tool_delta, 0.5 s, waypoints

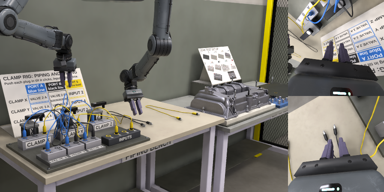R -22 478 1698, 28 80 -54, -89 0 -46, 21. L -357 311 1571, 0 97 23, -100 0 2, 20. Base. Camera 537, 1 22 97, 100 -2 0

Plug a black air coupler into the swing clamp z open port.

R523501557501515499500 L500500500
